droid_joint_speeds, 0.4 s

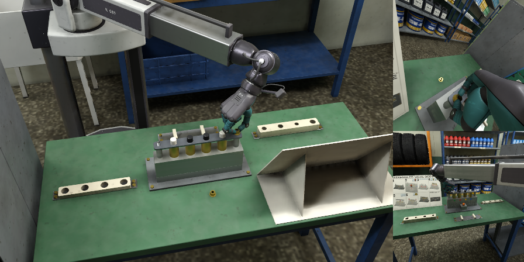R joints -45 87 270 -35 -100 111, 642 431 150, 2 1 -100, 38 -93 0, 0, tips 18 35 104, 19 60 104, 7 32 71, -8 29 65, -17 31 56. Torso joints 715. Base. Camera 1531 130 1014, -72 14 -68, 21 98 -1

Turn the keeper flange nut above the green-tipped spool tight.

[-0.01, -0.01, -0.076, -0.09, 0.39, -0.52, 1.00, -0.003, -0.021, 0.010, -0.004, 0.022, 0.011, 0.000, -0.002, 0.004, 0.000, 0.000, 0.005, 0.000, 0.000, 0.000, 0.000, 0.000, 0.000, 0.000]
